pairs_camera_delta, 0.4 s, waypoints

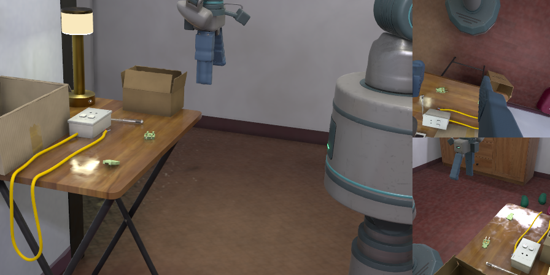R -3 -126 1214, -4 94 34, -28 32 -90, 90. Camera 505, 4 -94 -34

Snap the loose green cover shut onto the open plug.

position x=-7 y=+81 z=+29 rotation rx=-0.2 ry=-1.2 rz=-0.5
